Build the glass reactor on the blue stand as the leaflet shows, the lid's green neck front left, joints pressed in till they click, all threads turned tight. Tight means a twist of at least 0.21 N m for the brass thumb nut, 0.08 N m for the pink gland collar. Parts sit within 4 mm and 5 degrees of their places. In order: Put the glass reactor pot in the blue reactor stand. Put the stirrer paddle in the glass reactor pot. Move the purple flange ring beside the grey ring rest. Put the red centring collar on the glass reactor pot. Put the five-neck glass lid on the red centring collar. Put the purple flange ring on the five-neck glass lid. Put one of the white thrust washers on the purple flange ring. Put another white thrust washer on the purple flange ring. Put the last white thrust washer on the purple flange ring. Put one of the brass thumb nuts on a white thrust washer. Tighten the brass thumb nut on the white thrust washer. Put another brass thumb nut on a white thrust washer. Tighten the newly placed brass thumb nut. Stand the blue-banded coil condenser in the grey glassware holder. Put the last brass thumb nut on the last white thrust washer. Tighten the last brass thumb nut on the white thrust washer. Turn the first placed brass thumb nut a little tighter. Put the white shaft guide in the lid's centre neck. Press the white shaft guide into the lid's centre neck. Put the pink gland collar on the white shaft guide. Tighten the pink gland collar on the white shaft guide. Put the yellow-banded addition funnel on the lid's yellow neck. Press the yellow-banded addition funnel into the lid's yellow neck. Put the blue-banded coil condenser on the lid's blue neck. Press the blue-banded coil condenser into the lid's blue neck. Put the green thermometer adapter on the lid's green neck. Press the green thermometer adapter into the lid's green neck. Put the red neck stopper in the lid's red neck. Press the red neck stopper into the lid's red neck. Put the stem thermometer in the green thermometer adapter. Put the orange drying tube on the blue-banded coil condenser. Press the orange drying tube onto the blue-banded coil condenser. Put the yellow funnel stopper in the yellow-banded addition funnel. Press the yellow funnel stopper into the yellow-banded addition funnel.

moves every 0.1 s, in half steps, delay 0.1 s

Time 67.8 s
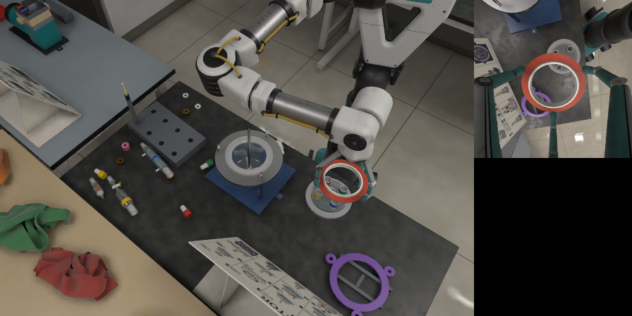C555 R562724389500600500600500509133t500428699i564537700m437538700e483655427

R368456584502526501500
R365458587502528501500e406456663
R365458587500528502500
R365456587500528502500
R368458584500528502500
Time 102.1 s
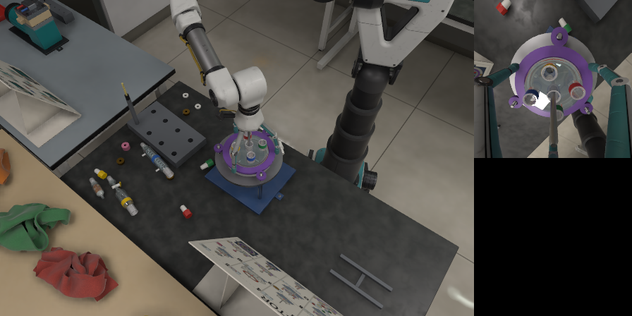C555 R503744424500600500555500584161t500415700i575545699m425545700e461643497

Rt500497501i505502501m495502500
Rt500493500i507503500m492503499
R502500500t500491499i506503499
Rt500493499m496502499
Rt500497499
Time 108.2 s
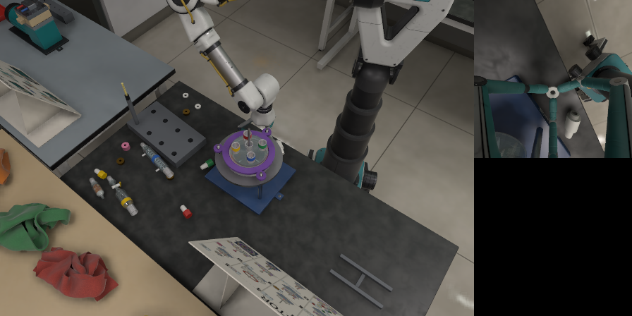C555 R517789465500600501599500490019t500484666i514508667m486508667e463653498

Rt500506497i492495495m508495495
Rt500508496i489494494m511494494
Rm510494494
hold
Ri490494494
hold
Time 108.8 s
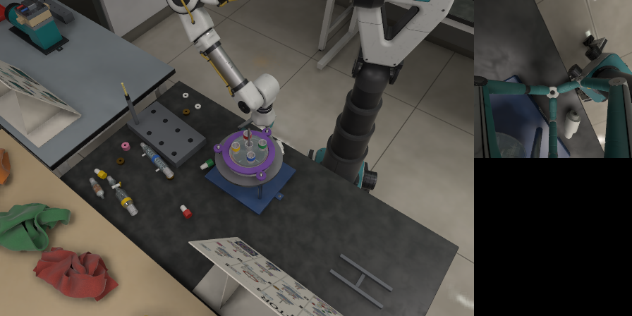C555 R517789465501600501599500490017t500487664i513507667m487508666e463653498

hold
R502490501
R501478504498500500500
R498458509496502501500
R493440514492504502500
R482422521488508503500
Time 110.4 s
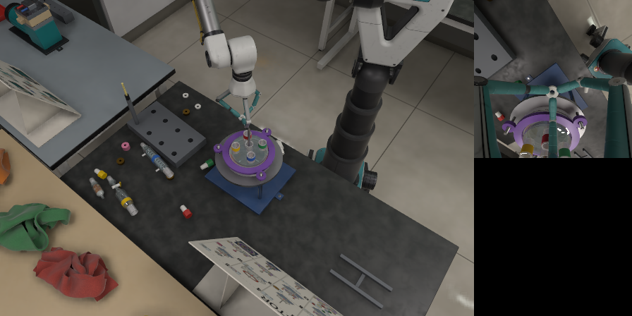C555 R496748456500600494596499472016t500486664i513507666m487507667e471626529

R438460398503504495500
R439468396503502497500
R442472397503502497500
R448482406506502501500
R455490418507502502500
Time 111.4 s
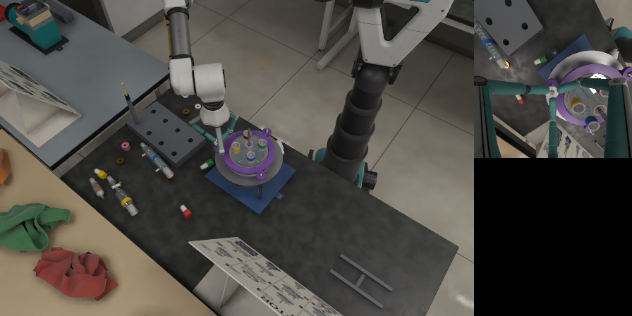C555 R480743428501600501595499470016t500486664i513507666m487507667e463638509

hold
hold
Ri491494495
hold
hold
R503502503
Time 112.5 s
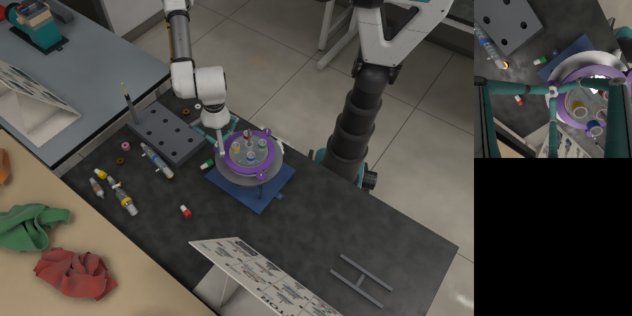C555 R480746429501600500595500470016t500486664i513507667m487508667e463638508

R502518501
R502514501
hold
hold
hold
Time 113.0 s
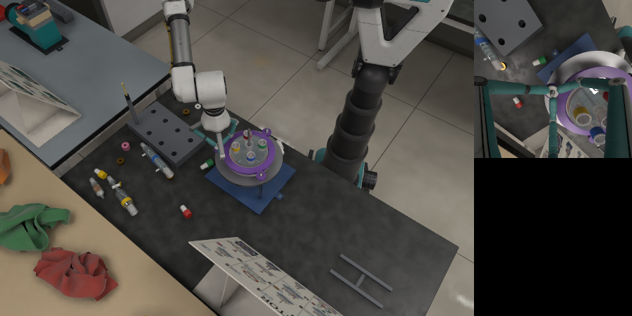C555 R480749429501600500595500470016t500486664i513507667m487508667e463639508

hold
Rt500504498i496497498m505497498
Rt500501500i499500500m501500500
Rt500499500i501500500m499500500
Rt500498500i502501500m498501500
Rt500497500i502501500m498501500
Rt500496500i503502500m497502500
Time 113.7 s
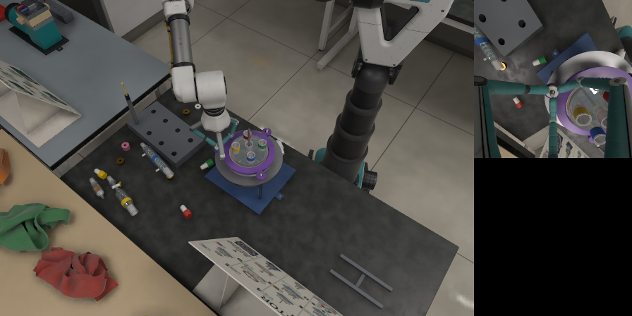C555 R480749429501600500595500470019t500485664i514508667m486508667e463639508

hold
Rt500498501i503502500m497502500
R504498501t500498502
Rt500498502
Rt500498501
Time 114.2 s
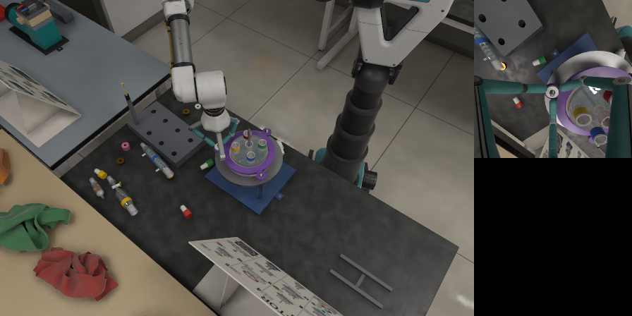C555 R480749429501600500595500470029t500480666i518510667m482511667e463639508

Rt500498501
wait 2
R502486500
R502474501
R502460500
R501456504
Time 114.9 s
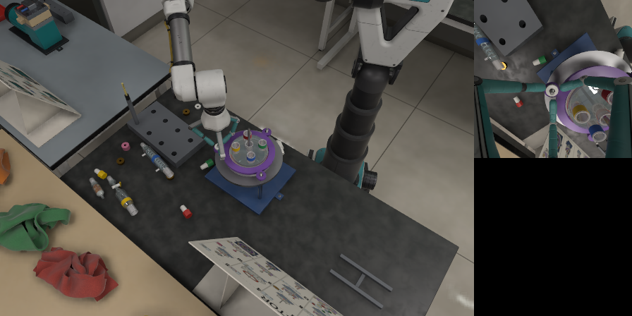C555 R480747429501600500595500470030t500478667i518511667m482511667e463638509

R498466515500506500500
R489484531500514500500
R481504556500524500500
R471518581500532500500
R460530607500542502500e528460580
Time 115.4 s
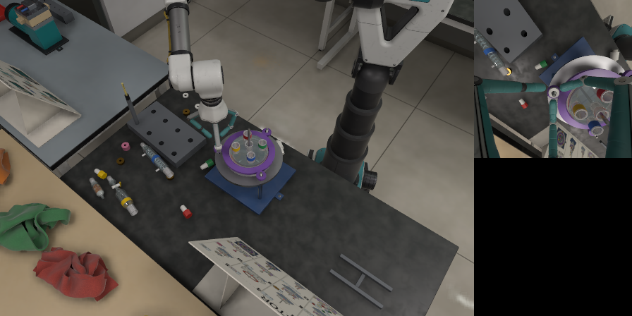C555 R477744436501600500592500460030t500478667i518511667m482511667e465634516

R453538625500550502500
R446544641500558500500
R442548650500562500500
R440550657500564500500
R438550657500566502500e541458564
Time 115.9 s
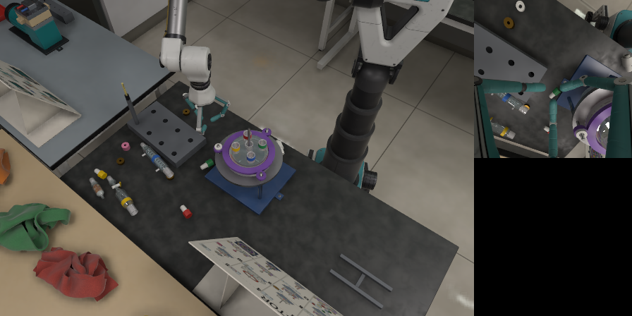C555 R466753462501600500570500429030t500478667i518511667m482511667e472624531

R438550659500566502500e539468558
R438550659499566502500
R438554659498564500500
R438558657500564502500
R437562656500564502500e514522525
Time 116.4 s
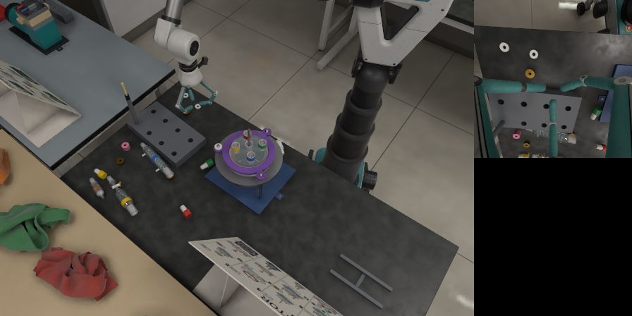C555 R453764493501600500532500405030t500478667i518511667m482511667e479619541

R440564651500562502500e515536529
R445560637500556502500e516548531
R455554620500548502500e513554526
R468544588500536502500e509550518
R479536559500524502500e502542508
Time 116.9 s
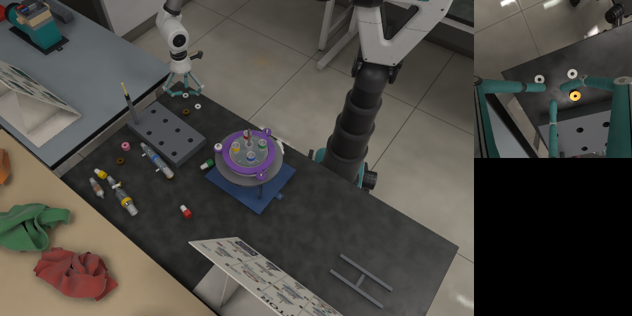C555 R443776519500600500496500400030t500478667i518511667m482511667e482626546

R489530531500514502500
R495526514
R499518502
hold
R503502497
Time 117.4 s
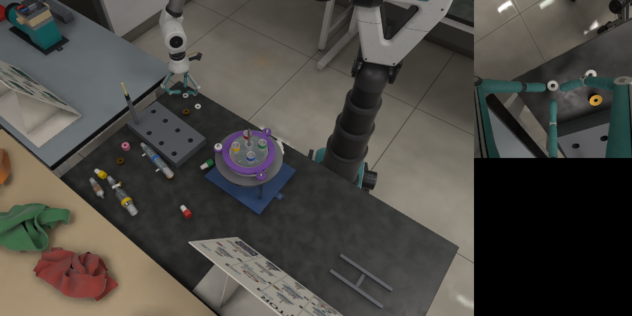C555 R441782524500600500490500401030t500478667i518511667m482511667e481630546

hold
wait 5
R501496496
hold
hold
hold
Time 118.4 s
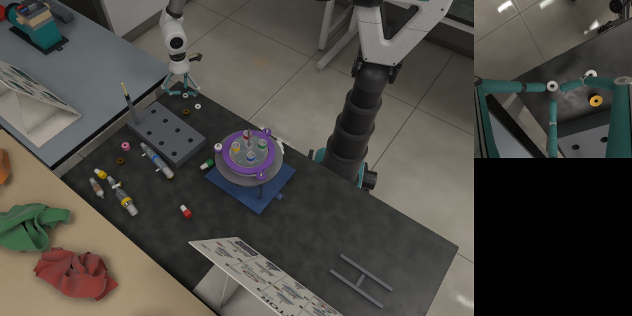C555 R441782523500600500490500401030t500478667i518511667m482511667e481631546

hold
R504502499
R504510499
R504518499e485518481
R503520495498500499500e469512458
R502524500500500500500e455498433
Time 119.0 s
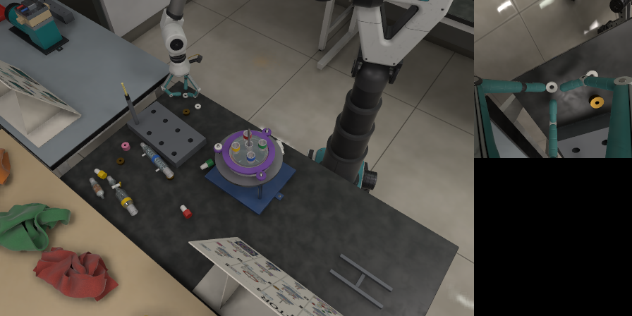C555 R441785523500600499490499401030t500478667i518511667m482511667e479632543

R502522500e457500434
R503520505502500501500e467510448
R503512503e483514473
Re490512484
Rt500499501
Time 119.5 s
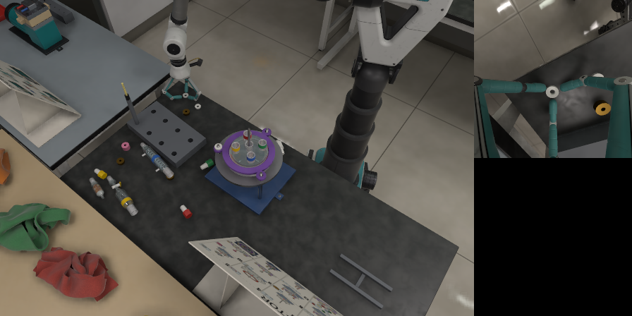C555 R441789524500600500490500401029t500479666i518511667m482511667e473631534

hold
Rt500498502
hold
Rt500502502i497498501m503498501
Rt500503502i496498501m504498501
Rt500503501m504497500
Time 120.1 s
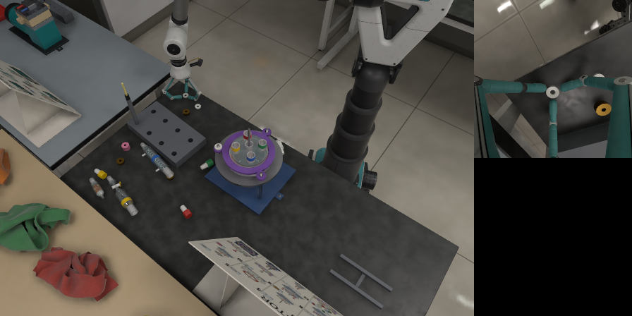C555 R441788524500600500490500401026t500481667i517510667m483510667e473631534

Rt500504501i496497500m504497500
Rt500504501i495497500m504497500
Rt500500501i499500500m501500500
Rt500502498i495497497m505497497
Rt500506496i491495494m509495494
Rt500509495i489494493m511494493
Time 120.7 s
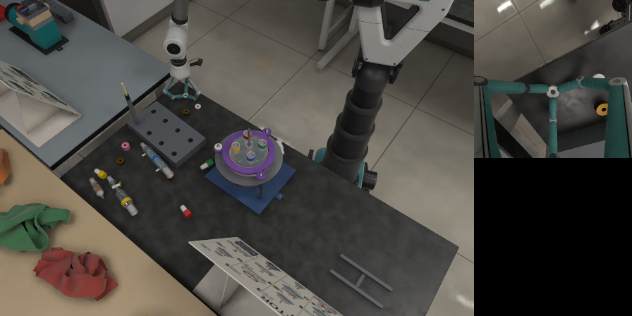C555 R441789524500600500490500401019t500484666i513508667m487508667e473631534

Rt500508496
hold
Rt500505498i489494494
Rm511494494
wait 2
R503488497
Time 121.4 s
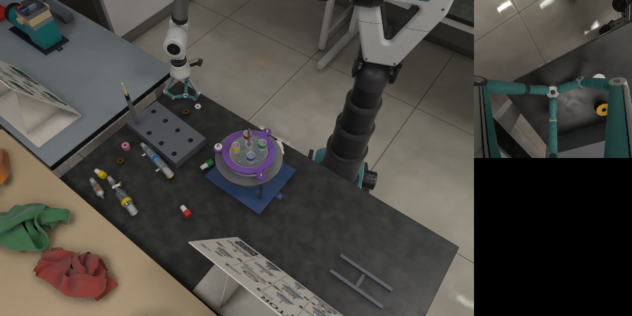C555 R441789524500600500490500401017t500486664i513508667m487507667e473631534

R503478497
R503466497
R503456495
R509446487500496500500
R515436476500492500500
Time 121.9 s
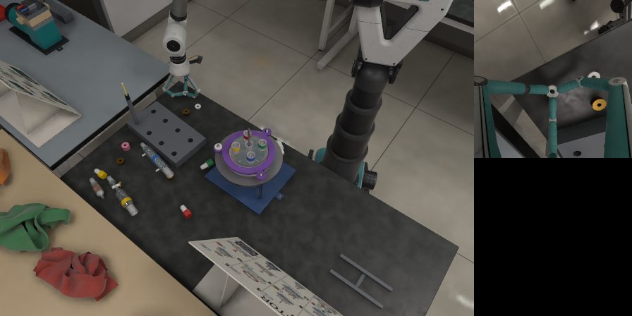C555 R441783523500600500490500400017t500485665i513507667m487507667e474626535

R525414459500484500500
R532392445500478500500e516414496
R539372433500474500500e523396492
R543360425500472498500e531388490
R547354423500470498500e535388485
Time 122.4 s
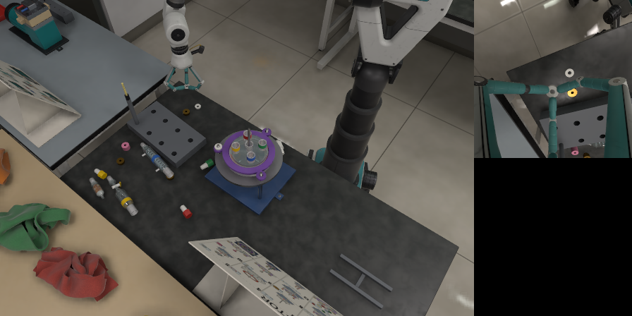C555 R447763513499600500504500400017t500485665i513507667m487507666e477607533

R548352420501468498500e544388487
R550354418502466500500
R553356413500464500500
R557364406500462498500t500506498i488495493m511496494
R561372398500460498500
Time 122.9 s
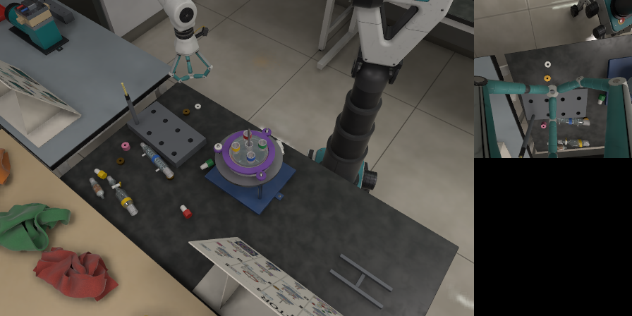C555 R456735497499600500527500404017t500485665i513507667m487507666e488583529

R566384391500456498500e541436484
R572398381500452498500e532450480
R578418372500448498500e513466468
R582440364500446498500e492480452
R585464360500444500500e470496435
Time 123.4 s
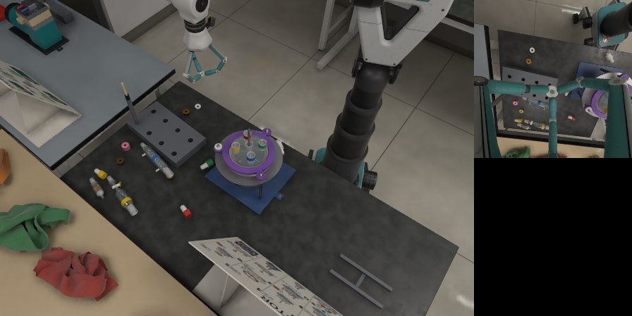C555 R470716473500600500556500417016t500485666i513508666m487507666e494571522

R588482355500442500500
R589492352500440500500
R591498352500440498500
R591498350498440499500
R591498352498440499500
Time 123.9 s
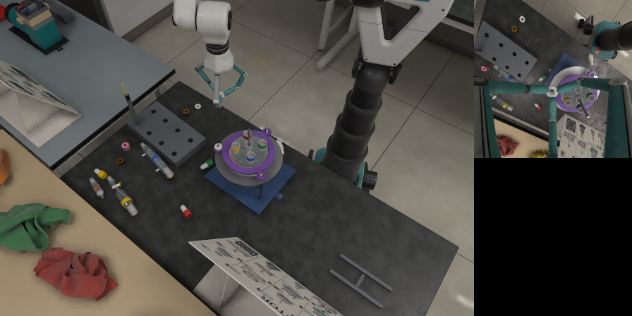C555 R487714445500600501584501446016t500485666i513508666m487507666e484572501

R591498350498440499500
R591498350498440499500e475528358
R591506352498440499500i490494494m512496494e478542359
R588516357498444499500e482550360
R579536378498450499500e478570376
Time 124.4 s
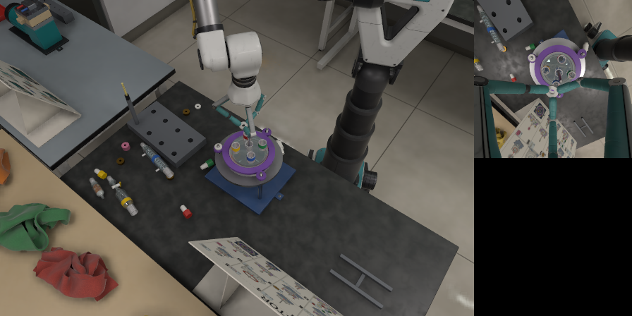C555 R503715415499600502599501484016t500485666i513507666m488507666e480578472

R564552402496460499500e474582395
R546576435495472497500e473590416
R528594462e478584429
R514606482e488576433
R507608494e494566435
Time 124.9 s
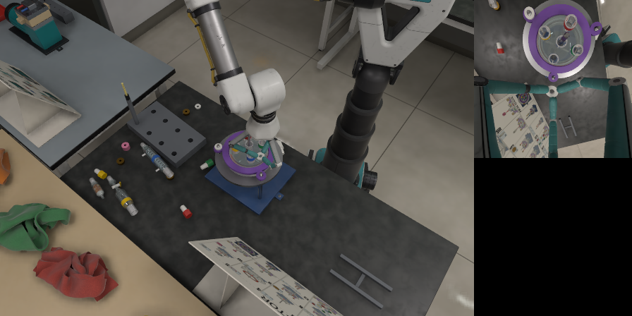C555 R512730402500600501600500503017t500485666i513507666m488507666e477593452

R506588499498498500500e499552447
R505564503e499540463
R502536501
R502516501
hold
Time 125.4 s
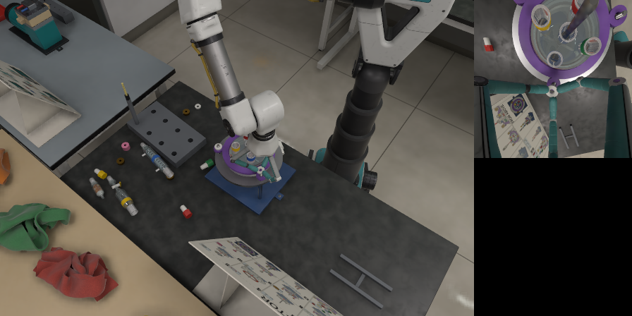C555 R512743401500600500600500504017t500485666i513507666m488507666e477600444

hold
Rt500507496i489496495m510496494
hold
hold
hold
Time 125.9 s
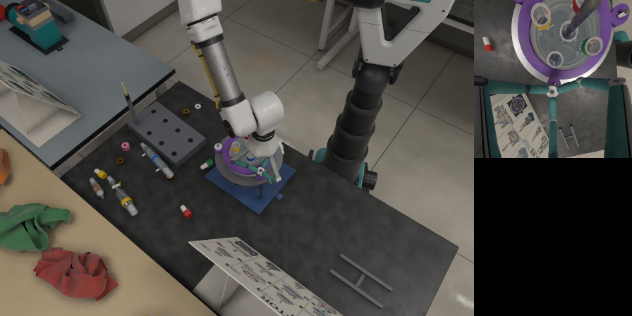C555 R512743401500600500600500504016t500485666i513508667m488507666e477600443

hold
R503500505
hold
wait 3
R505502503
R505508505
